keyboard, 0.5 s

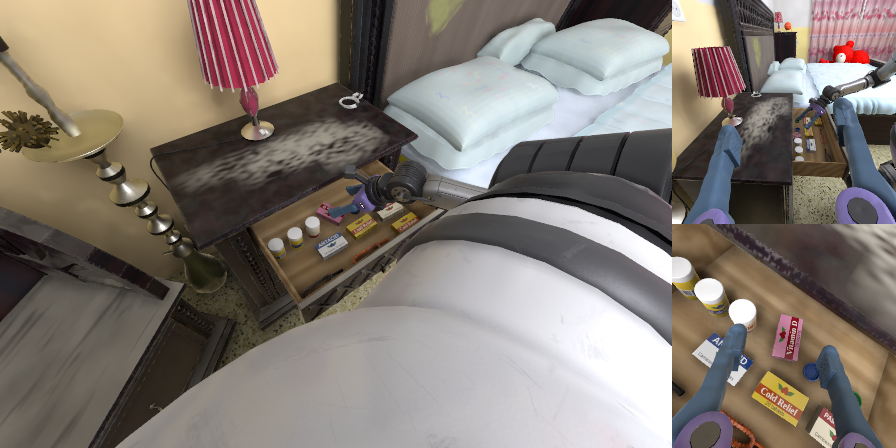R 20 526 459, -60 71 37, 52 -1 86, 79. L -412 189 230, 76 7 64, 64 -23 -73, 100. Camera 648, 0 81 59, 100 0 0

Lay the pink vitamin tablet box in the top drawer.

R> d15 r78 s22
